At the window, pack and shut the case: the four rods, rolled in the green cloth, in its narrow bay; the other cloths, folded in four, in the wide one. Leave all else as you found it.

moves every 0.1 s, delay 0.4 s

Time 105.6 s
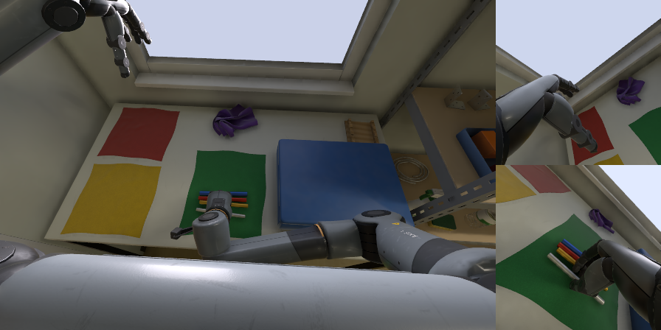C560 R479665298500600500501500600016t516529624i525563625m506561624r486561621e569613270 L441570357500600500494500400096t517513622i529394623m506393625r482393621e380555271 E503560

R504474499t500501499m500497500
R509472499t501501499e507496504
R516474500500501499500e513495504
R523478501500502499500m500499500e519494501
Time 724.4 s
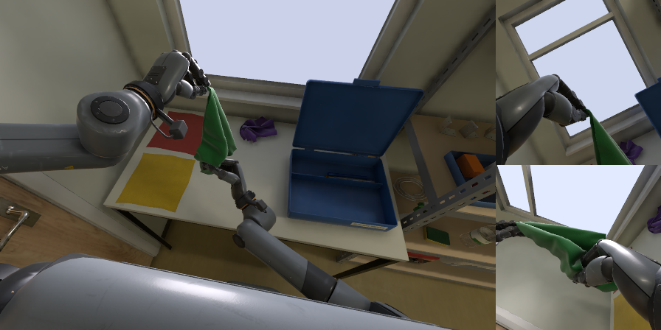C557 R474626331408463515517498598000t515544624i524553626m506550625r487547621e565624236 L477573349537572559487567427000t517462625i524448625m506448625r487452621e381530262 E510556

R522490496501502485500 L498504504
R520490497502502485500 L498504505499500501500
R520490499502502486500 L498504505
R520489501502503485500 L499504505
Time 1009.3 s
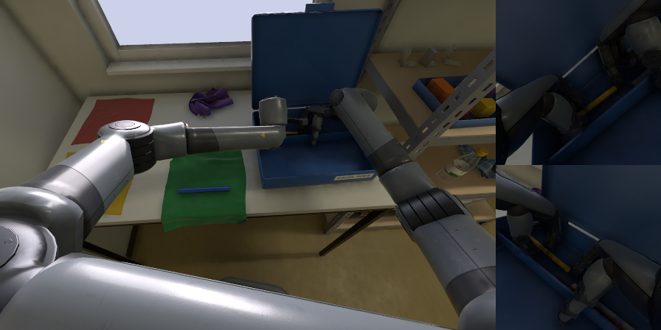C557 R554648382469593482466507594047t517480619i524550624m506536573r488533568e584594280 L527645382505600503494503400018t517471623i525436624m506436624r487459566e444583314 E510556

R498501500
R497501500t500502501
R496502500
R496501501t501502501
R500500500t502502501
R501500501
hold
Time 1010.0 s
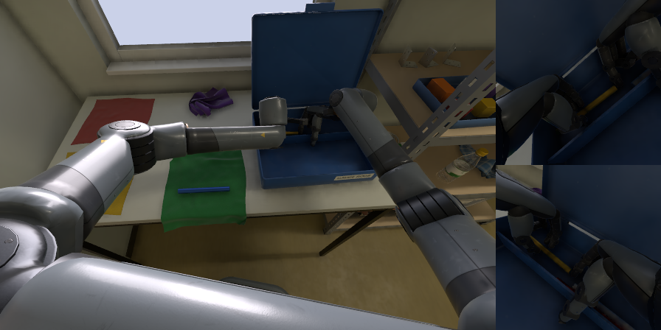C557 R553648382469593482466507594046t516480619i524550624m506536573r488533568e584594280 L527645382505600503494503400018t517471623i525436624m506436624r487459566e444583313 E510556

Rt500502501
Rt498502501
Rt497503501
Rt496503501
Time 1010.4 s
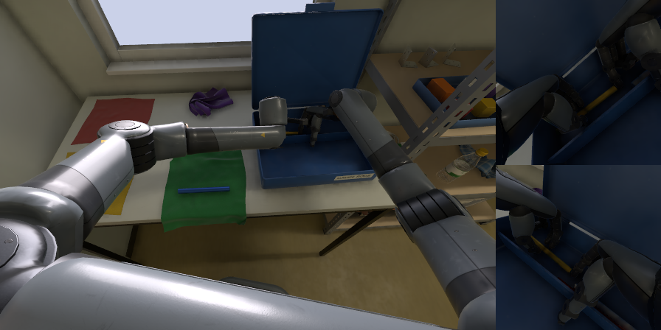C557 R553648382469593482466507594047t518480619i524550624m506536573r488533568e584594280 L527645382505600503494503400018t517471623i525436624m506436624r487459566e444583313 E510556

R499501501499500501500t496503501
R499501501
Rt498503501
Rt499502501
Rt501502501
Rt503502501
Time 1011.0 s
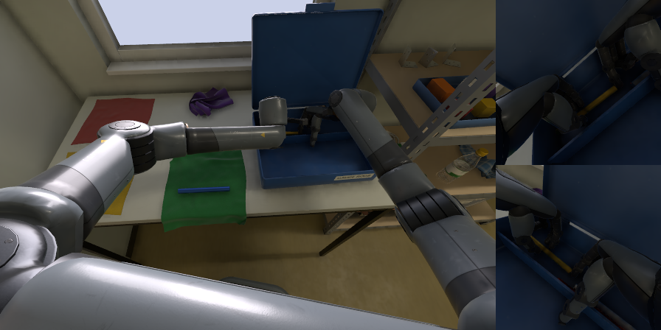C557 R553648382468593482466507594047t516479619i524550624m506536573r488533568e584594280 L527645382505600503494503400018t517471623i525436624m506436624r487459566e444583314 E510556

R500501501500500500500t504502501
R499500501
Rt502502501
Rt501497499
Rt501494497
hold
Rt500497498
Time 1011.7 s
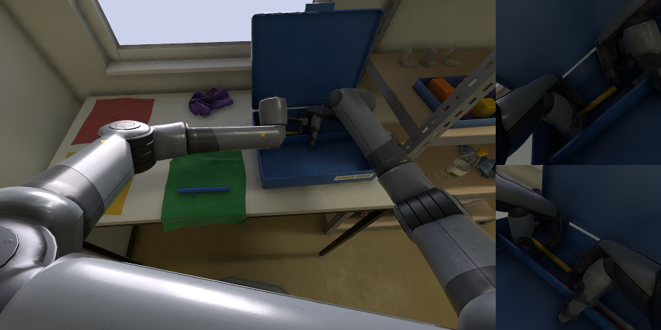C557 R552648382468593482466507594047t519479619i524550624m506536573r488533568e584594280 L527645382505600503494503400018t517471623i525436624m506436624r487459566e444583313 E510556

Rt500499499
Rt500501500
hold
Rt500501501
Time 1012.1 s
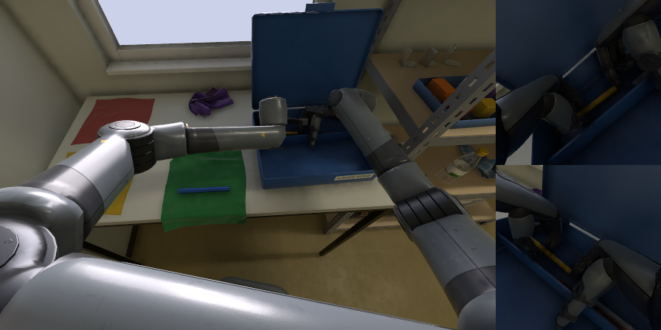C557 R552648382468593482466507594052t520474616i524550624m506536573r488533568e584594280 L527645382505600503494503400018t517471623i525436624m506436624r487459566e444583313 E510556

Rt500501501
hold
Rt501500500
Rt500499500
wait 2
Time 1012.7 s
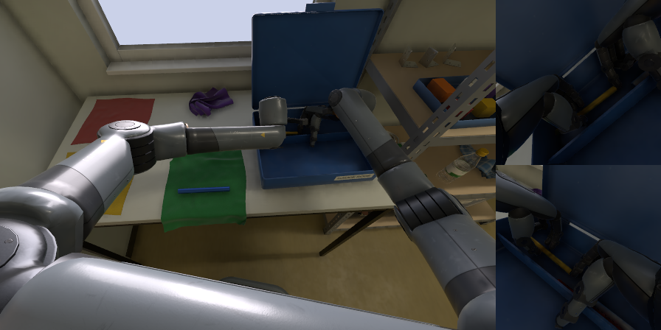C557 R552648382468593482466507594051t520475617i524550624m506536573r488533568e584594280 L527645382505600503494503400018t517471623i525436624m506436624r487459566e444583313 E510556

Rt500497498
Rt500497498
R499500500t500497498
R498500500t501499500
R497500499
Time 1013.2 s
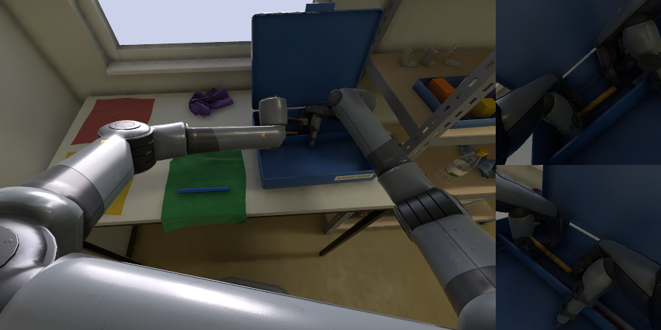C557 R552648382468593482466507594049t520477618i524550624m506536573r488533568e584594280 L527645382505600503494503400018t517471623i525436624m506436624r487459566e444583313 E510556

R500500500
hold
Rt500497498
Rt500497498
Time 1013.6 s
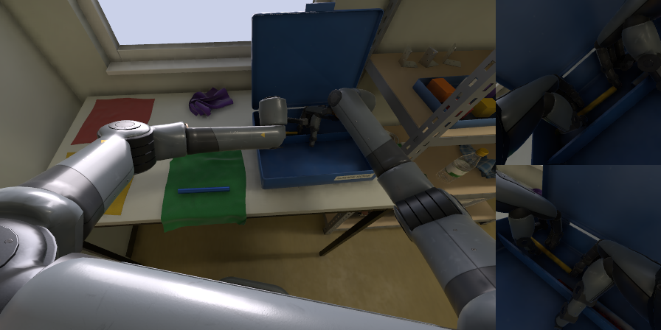C557 R552648382468593482466507594051t521475617i524550623m506536573r488533568e584594280 L527645382505600503494503400018t517471623i525436624m506436624r487459566e444583313 E510556

Rt500497498
Rt501500500
hold
R499500499500500499500
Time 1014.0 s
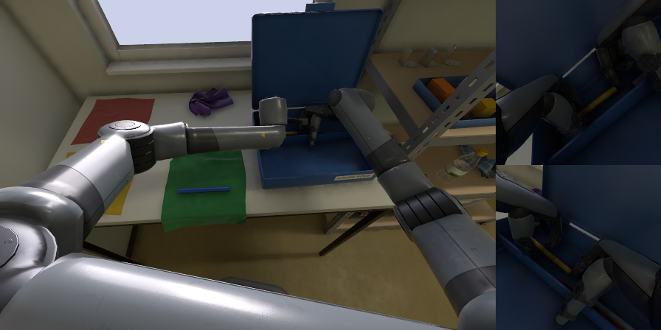C557 R552648382468593482466507594051t521475617i524550623m506536573r488533568e584594280 L527645382505600503494503400018t517471623i525436624m506436624r487459566e444583313 E510556

R498500499
hold
hold
hold
R498499500
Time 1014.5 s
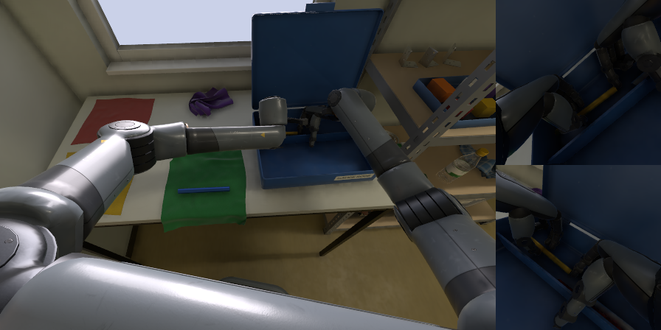C557 R552648382469593482467507594052t522474616i524550623m506536573r488533568e584594280 L527645382505600503494503400018t517471623i525436624m506436624r487459566e444583313 E510556

R499498500
R499496500501499500500
R498495500
R498494500
R498494500
R498494500
R498494500
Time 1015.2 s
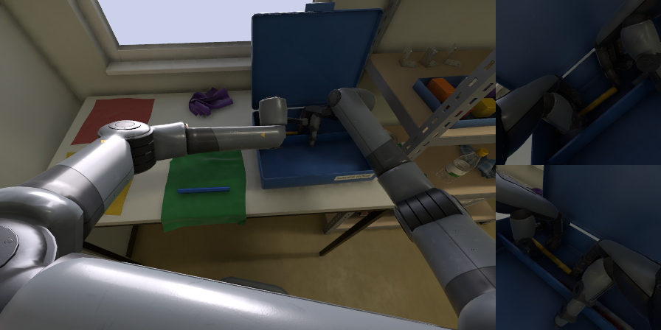C557 R552647382469593482466507594052t522474616i524549623m506536573r488533568e584594280 L527645382505600503494503400018t517471623i525436624m506436624r487459566e444583313 E510556

hold
R499497500
hold
hold
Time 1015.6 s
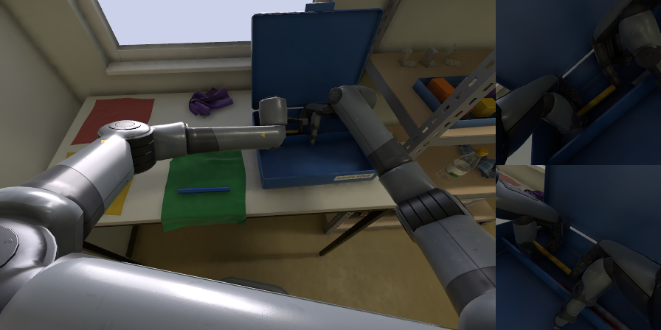C557 R552645382469593482466507594051t522474616i524549623m506536573r488533568e585594280 L527645382505600503494503400018t517471623i525436624m506436624r487459566e443583313 E510556

hold
Lt500495500i500504500m500504500
hold
Lt500495500m500504500
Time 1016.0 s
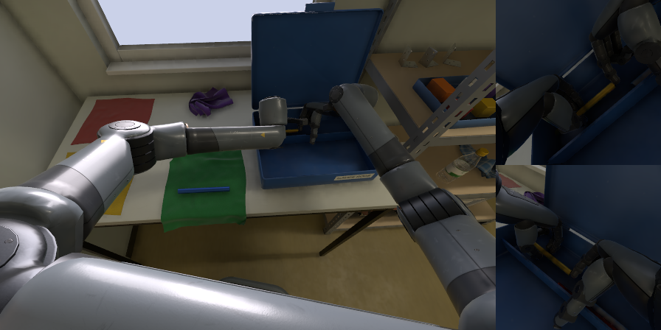C557 R552644382469593482466507594051t522474616i524549623m506536573r488533568e585594280 L527645382505600503494503400018t517471623i525436624m506436624r487459566e444583313 E510556

Lt500501500i500504500m500504500
Lt500497499i500501500m500501500
Lt501492498i500502499m500502499r500500498
Lt501490497r500500497
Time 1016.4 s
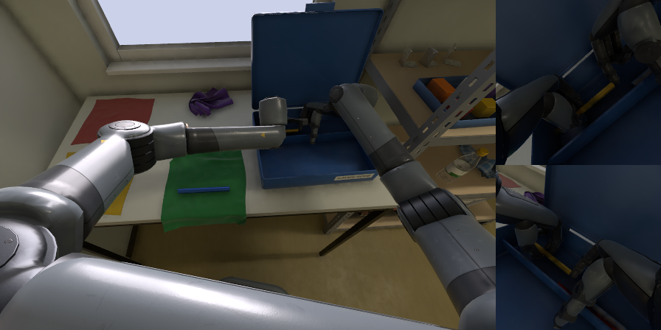C557 R552644382469593482466507594051t522474616i524549623m506536573r488533568e585594280 L527646382505600503494503400012t517468624i525439624m506439624r487459566e444583313 E510556

Lt501490498i500503499m500503499
Li500504499m500503499r500500497
Lt501492498r500500497
hold
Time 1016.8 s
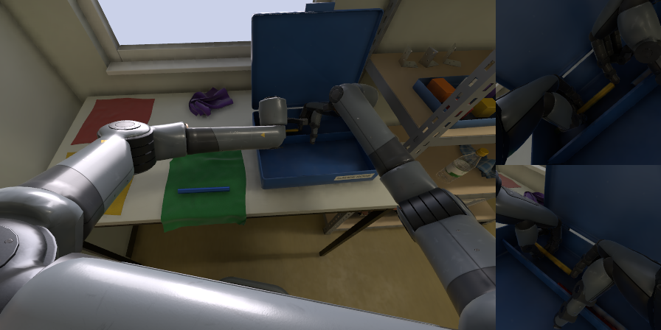C557 R552644382469593482466507594052t522474616i524549623m506536573r488533568e585594280 L527646382505600503494503400010t517467624i525440624m506441624r487459565e443583313 E510556

Lr500500497
hold
hold
Lr500499498
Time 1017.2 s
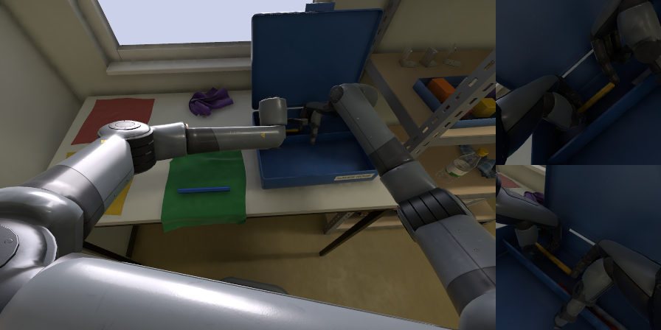C557 R552644382469593482466507594052t522474616i524549623m506536573r488533568e585594280 L527646382505600503494503400009t517465624i525440624m506441624r487459561e444583313 E510556

hold
hold
Lr500499499
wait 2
R502499500
R505498500
R508498500
R509499500
R506499500
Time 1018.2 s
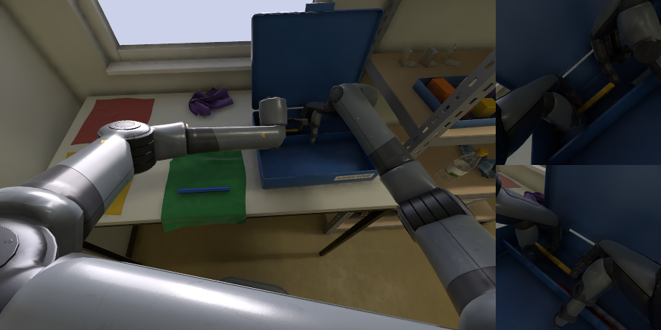C557 R552644382469593482466507594052t522474616i524549623m506536573r488533568e585594280 L527646382505600503494503400009t517466624i525440624m506441624r486458557e444583313 E510556

hold
hold
L501496500500499501500
L503492500500499502500
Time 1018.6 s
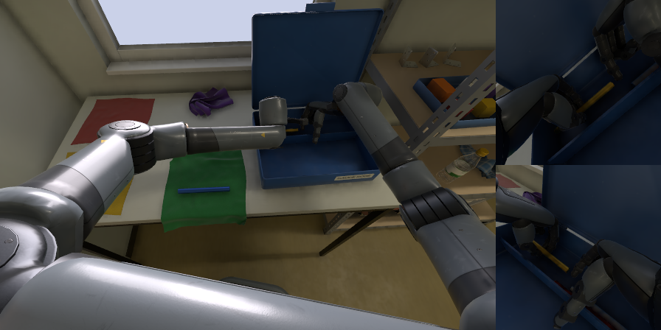C557 R554643382469593482466507594052t522474616i524550624m506536573r488533568e586593280 L527645382505600503494503400009t517465623i525440624m506441624r486458557e444583313 E510556

L504487499500498503500
L504482499500498504500
L503478498500498504500
L500476497500499504500
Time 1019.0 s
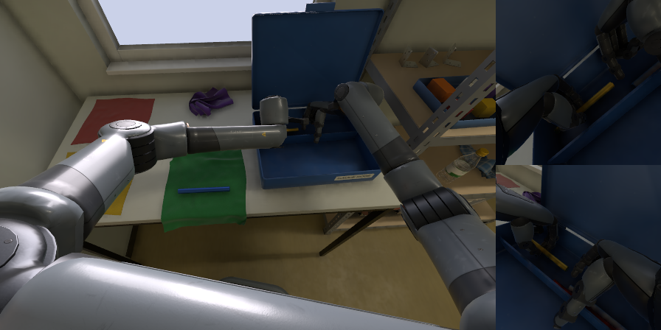C557 R555643382469593482466507594052t522474616i524550624m506536573r488533568e586593280 L527644382504600503495503400009t517465623i525440624m506441624r486458557e444583313 E510556

L496475495500499503500
L493477494500499503500
L490482493500500502500e488491503
L488486493
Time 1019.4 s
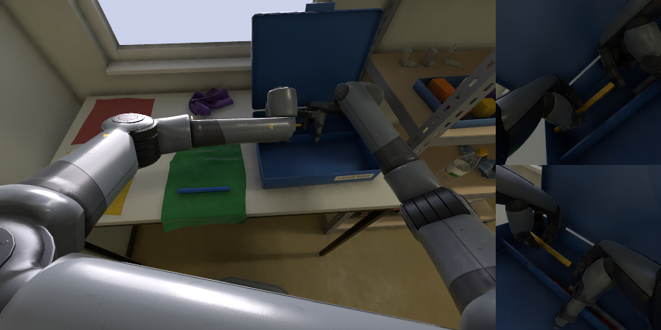C557 R555643382469593482466507594052t522474616i524550624m506536573r488533568e586593280 L528638382499600503497503400009t517465623i525440624m506441624r486458557e446580315 E510556

L489491494m500505498
L492494496500500500500
L496497498
hold
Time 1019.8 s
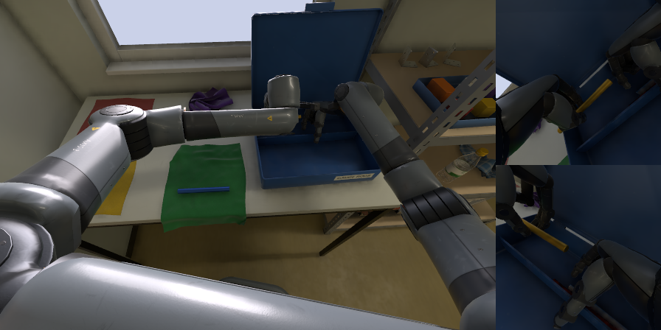C557 R555643382469593482466507594052t522474616i524550624m506536573r488533568e586593280 L525628379495600503498503400008t517465623i525440624m506440624r486458557e443576316 E510556

hold
hold
R501499499 L496500497
R502499499500501499500 L492500494501500500500
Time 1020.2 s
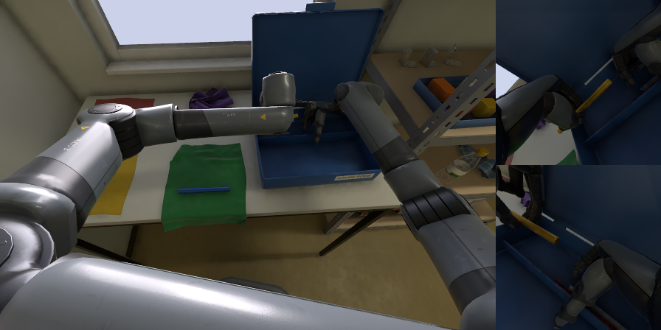C557 R555643382469593482466507594052t522474616i524550624m506536573r488533568e586593280 L522626378495600503498503400008t517465623i525440624m506441624r486458557e439576316 E510556

R503499499499501498500 L487500490
R504498499499501497500 L483500486501500500500
R506497499500502497500 L479499483502500500500
R507498498500502497500 L477500481
